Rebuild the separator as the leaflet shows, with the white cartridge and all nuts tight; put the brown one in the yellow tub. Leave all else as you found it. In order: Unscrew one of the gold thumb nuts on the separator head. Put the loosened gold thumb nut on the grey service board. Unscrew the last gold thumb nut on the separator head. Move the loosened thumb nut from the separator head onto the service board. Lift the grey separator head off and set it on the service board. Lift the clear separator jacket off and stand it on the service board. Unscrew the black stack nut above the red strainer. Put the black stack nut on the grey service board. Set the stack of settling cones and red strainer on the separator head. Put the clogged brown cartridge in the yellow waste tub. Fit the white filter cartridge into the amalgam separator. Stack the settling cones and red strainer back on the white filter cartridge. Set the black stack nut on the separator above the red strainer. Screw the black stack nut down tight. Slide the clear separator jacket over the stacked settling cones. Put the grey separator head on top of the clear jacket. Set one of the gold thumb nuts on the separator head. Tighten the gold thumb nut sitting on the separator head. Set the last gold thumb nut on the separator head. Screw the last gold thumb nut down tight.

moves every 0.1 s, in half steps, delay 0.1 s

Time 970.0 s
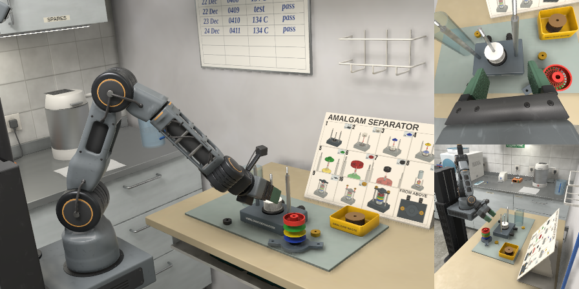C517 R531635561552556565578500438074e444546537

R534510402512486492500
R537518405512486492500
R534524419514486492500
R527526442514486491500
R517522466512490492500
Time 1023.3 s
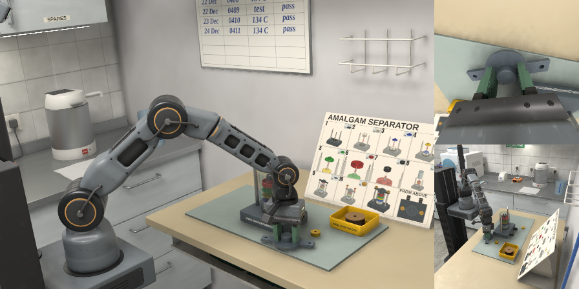C517 R541663555500600500409500540033e470567547

hold
hold
hold
R487482491
R474460479500504500500
R455438467500508500500
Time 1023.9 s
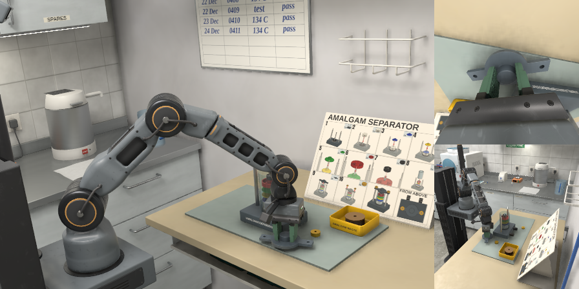C517 R538659553500600500409500541032e467563546

R443424465500512500500
R445408481500512500500
R455400504499512502500
R471398532499514502500
R483402549499514502500
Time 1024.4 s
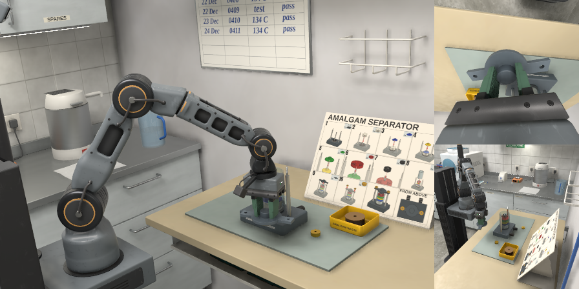C517 R526636551500600500414500552032e449549544

R496408567500512500500
R506418579502512501500
R516430587501514503500
R523444595499514502500
R529460601500514500500
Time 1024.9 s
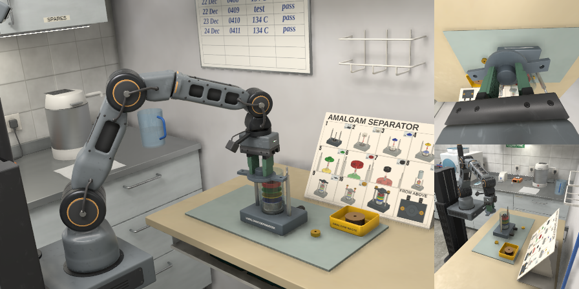C517 R528615572499600499421500562032e448549550

R534474601502514501500
R531494581502516501500
R523508556501516498500
R513510528501510498500
hold
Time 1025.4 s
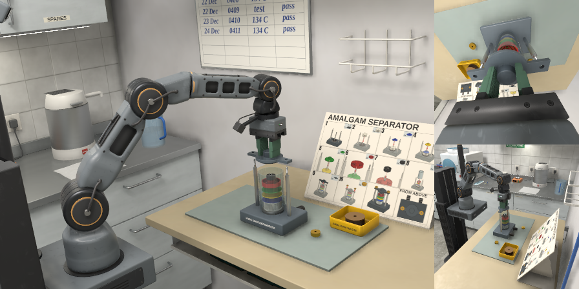C517 R535614591499600499430500571032e457557559

R500500500
hold
hold
R500504500
R501510498
R501514498
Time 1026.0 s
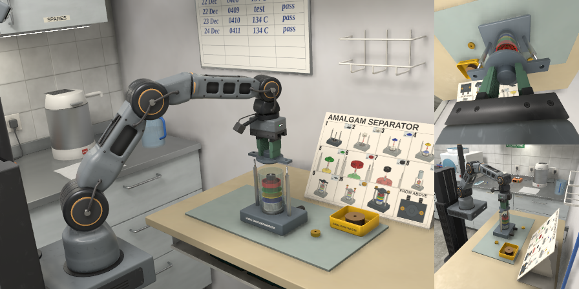C517 R535615591499600500430500571032e457557559

R500514500
R500514500
R500512500
R500508500
hold
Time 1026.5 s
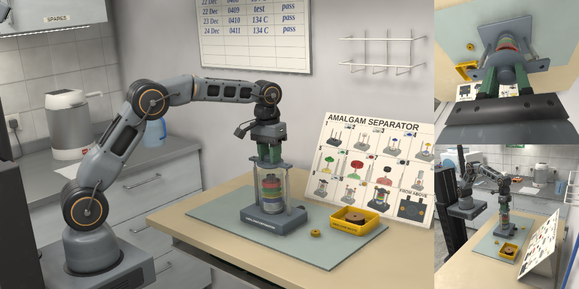C517 R535618590499600500430500571032e457557559

hold
hold
R500508500
R500518500
R500520500
R500518500
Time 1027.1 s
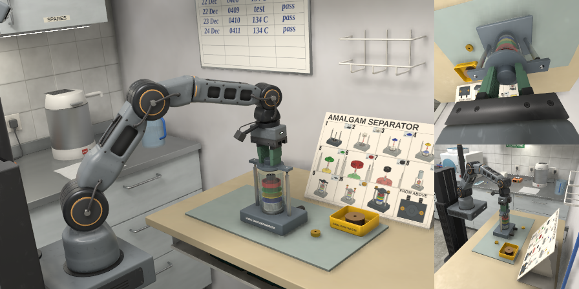C517 R535621591499600500430500571032e457557559

R500514500
R500512500
hold
hold
hold
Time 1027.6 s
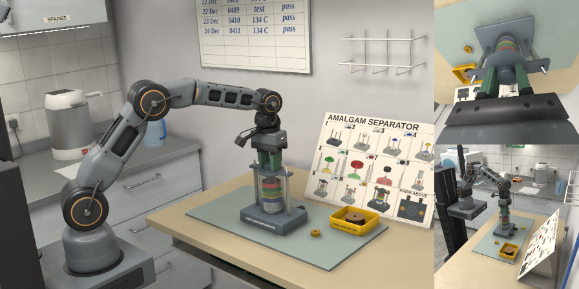C517 R535623591499600500430500571032e458558559

hold
R500502500499500502511
hold
hold
hold
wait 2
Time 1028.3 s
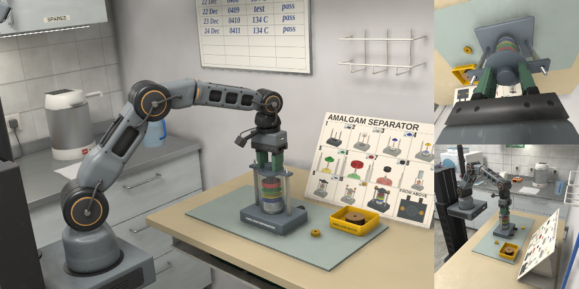C517 R535624591499600499430499571043e458558560

R500496500
R500476500500502500500
R500454504500502500496
R503454525500506500500
R508472552500510500500
R511504577500510500500
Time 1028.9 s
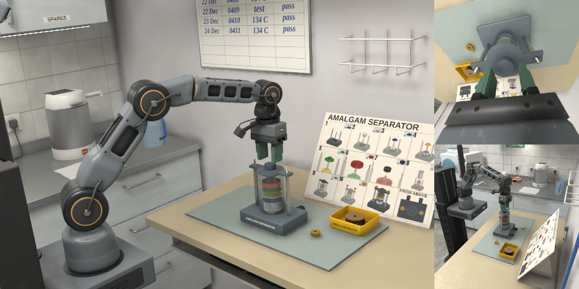C517 R536616594499600500432499574043e459560562

R512530590500508500500
R512550592503508499500
R511564588503508499500
R511576577500508500500
R511586566500506500500
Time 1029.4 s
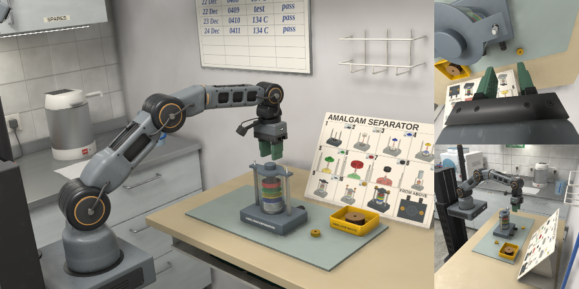C517 R539627617499600500439499579039e467575575

R509594555503506499500
R506596541503506499500
R505592526501506498500
R503578514500504500500
R502546507
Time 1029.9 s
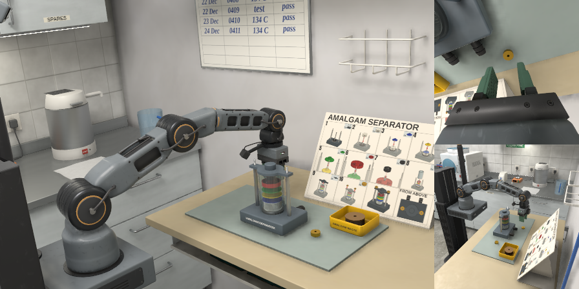C517 R540651628499600500443500582039e471590582

R501516503
R500500500501500498500
hold
hold
R502524501
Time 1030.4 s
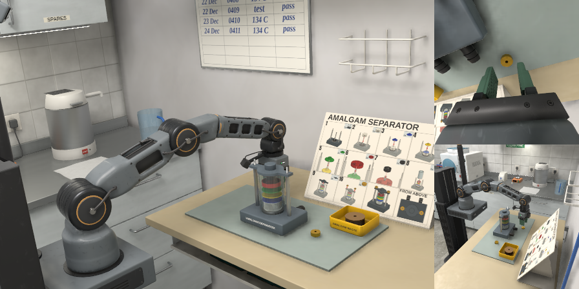C517 R540655629499600500443500582039e471590582

R501548503
R501560503
R502552501
R500530500
R500510500
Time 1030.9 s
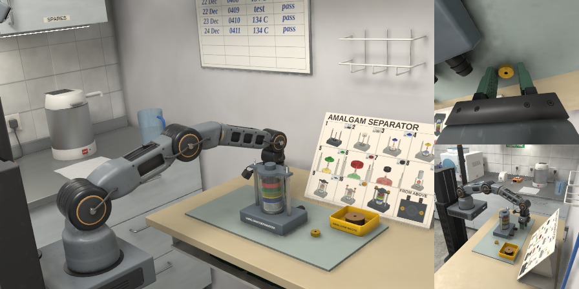C517 R541667629499600500443500582039e473596583

hold
R500500500500500500476
hold
hold
hold
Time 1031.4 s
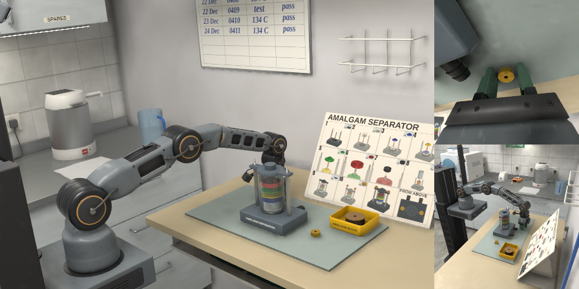C517 R541667629499600500443500582030e473596583

hold
hold
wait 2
R499470497
R497440497
R495414490
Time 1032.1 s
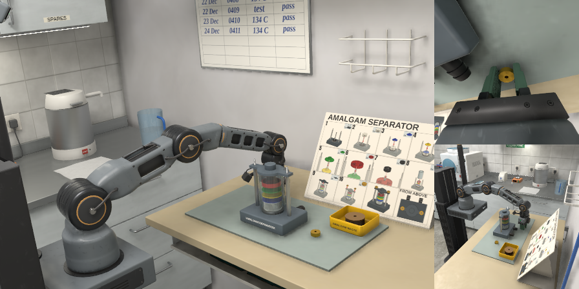C517 R540661629499600500443500582026e472592582

R489406483500498500500
R486402475500486500500
R481404471499468502500
R480412469499438502500
R481418467500410500500
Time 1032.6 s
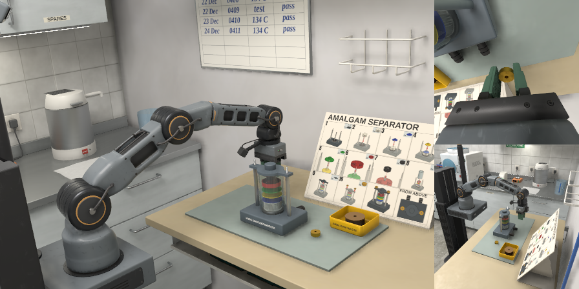C517 R537638623499600500430499572026e466575576

R478426462500398500500
R476434461498396499500
R476442461498396499500
R478448462500396500500
R478458462500396500500
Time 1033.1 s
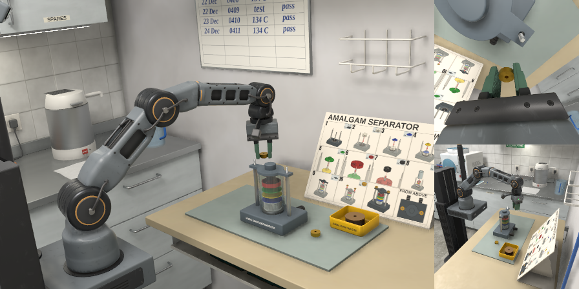C517 R531620613499600500401499486026e458562569

R480468464500396500500
R481478467498394499500
R482486469498396499500
R484494475500396500500
R487500478500396500500
